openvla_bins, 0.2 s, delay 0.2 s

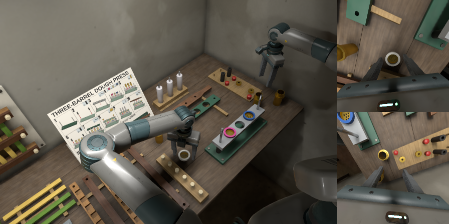R 488 -167 1261, 6 67 74, -21 -72 66, 73. L 72 192 1127, 6 66 75, 95 20 -25, 76. Base. Camera 997, -6 -66 -75

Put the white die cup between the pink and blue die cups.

128 128 128 128 128 128 145 128 128 129 128 128 128 71 128 128 128
